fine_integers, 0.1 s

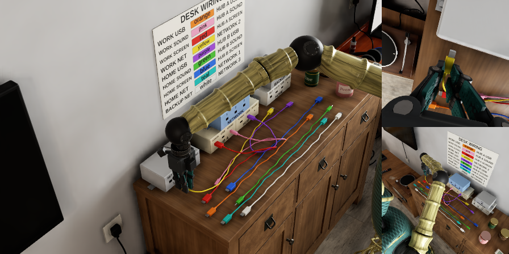R 690 417 56, 0 0 -100, 1 -100 0, 14. Camera -136 1241 1211, 54 -57 -62, -76 -65 -6
69016,41746,5588,-31413,-80,-52,1399

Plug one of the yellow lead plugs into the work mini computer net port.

69163,41694,5473,-31407,-125,-104,0
